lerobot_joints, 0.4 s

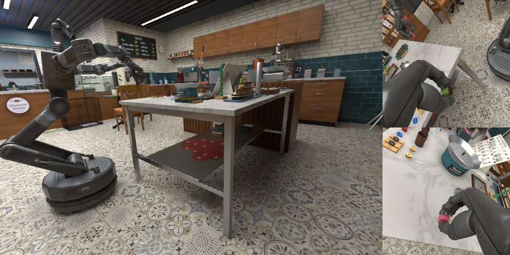R joints 119 75 -102 118 73 -69 47, 482 -332 953, 0 0 -100, 100 0 0, 9, tips 15 35 124, 24 59 125, 6 59 125, -10 43 56, -22 42 51. L joints 98 30 -73 62 119 -97 -73, 547 140 977, 0 1 -100, 37 93 1, 10, tips 14 -32 125, 24 -56 126, 7 -58 125, -10 -42 56, -22 -41 52. Torso joints 209. Base. Camera 21 -1605 934, 57 78 -27, 80 -60 -4
{"right_j1.pos": 119.1, "right_j2.pos": 75.3, "right_j3.pos": -102.0, "right_j4.pos": 118.2, "right_j5.pos": 72.9, "right_j6.pos": -68.9, "right_j7.pos": 46.7, "right_grip.pos": 10, "right_thumb_x.pos": 14.8, "right_thumb_y.pos": 34.5, "right_thumb_z.pos": 124.4, "right_index_x.pos": 23.8, "right_index_y.pos": 59.3, "right_index_z.pos": 125.3, "right_middle_x.pos": 6.2, "right_middle_y.pos": 58.7, "right_middle_z.pos": 125.2, "right_ring_x.pos": -10.2, "right_ring_y.pos": 42.9, "right_ring_z.pos": 56.0, "right_little_x.pos": -22.0, "right_little_y.pos": 41.9, "right_little_z.pos": 50.8, "left_j1.pos": 98.3, "left_j2.pos": 29.7, "left_j3.pos": -73.5, "left_j4.pos": 62.4, "left_j5.pos": 119.1, "left_j6.pos": -96.6, "left_j7.pos": -72.8, "left_grip.pos": 11, "left_thumb_x.pos": 14.4, "left_thumb_y.pos": -31.7, "left_thumb_z.pos": 124.9, "left_index_x.pos": 24.1, "left_index_y.pos": -55.6, "left_index_z.pos": 126.4, "left_middle_x.pos": 6.5, "left_middle_y.pos": -58.1, "left_middle_z.pos": 125.4, "left_ring_x.pos": -9.7, "left_ring_y.pos": -42.3, "left_ring_z.pos": 56.4, "left_little_x.pos": -21.8, "left_little_y.pos": -41.2, "left_little_z.pos": 51.7, "t1.pos": 209.0, "forward.pos": 0.0, "left.pos": 0.0, "turn_left.pos": 0.0}

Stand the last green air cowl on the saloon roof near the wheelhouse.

{"right_j1.pos": 119.1, "right_j2.pos": 75.1, "right_j3.pos": -102.0, "right_j4.pos": 118.2, "right_j5.pos": 72.8, "right_j6.pos": -69.0, "right_j7.pos": 46.9, "right_grip.pos": 0, "right_thumb_x.pos": 17.6, "right_thumb_y.pos": 46.5, "right_thumb_z.pos": 120.5, "right_index_x.pos": 22.1, "right_index_y.pos": 50.5, "right_index_z.pos": 122.4, "right_middle_x.pos": 6.1, "right_middle_y.pos": 55.3, "right_middle_z.pos": 123.7, "right_ring_x.pos": -10.6, "right_ring_y.pos": 42.4, "right_ring_z.pos": 55.8, "right_little_x.pos": -21.5, "right_little_y.pos": 41.5, "right_little_z.pos": 51.1, "left_j1.pos": 98.3, "left_j2.pos": 29.7, "left_j3.pos": -73.5, "left_j4.pos": 62.2, "left_j5.pos": 119.1, "left_j6.pos": -96.7, "left_j7.pos": -72.9, "left_grip.pos": 0, "left_thumb_x.pos": 16.5, "left_thumb_y.pos": -42.2, "left_thumb_z.pos": 121.9, "left_index_x.pos": 22.4, "left_index_y.pos": -48.6, "left_index_z.pos": 124.0, "left_middle_x.pos": 6.1, "left_middle_y.pos": -54.7, "left_middle_z.pos": 124.1, "left_ring_x.pos": -9.8, "left_ring_y.pos": -42.4, "left_ring_z.pos": 56.1, "left_little_x.pos": -21.2, "left_little_y.pos": -40.4, "left_little_z.pos": 52.5, "t1.pos": 209.0, "forward.pos": -44.0, "left.pos": -73.6, "turn_left.pos": 6.2}
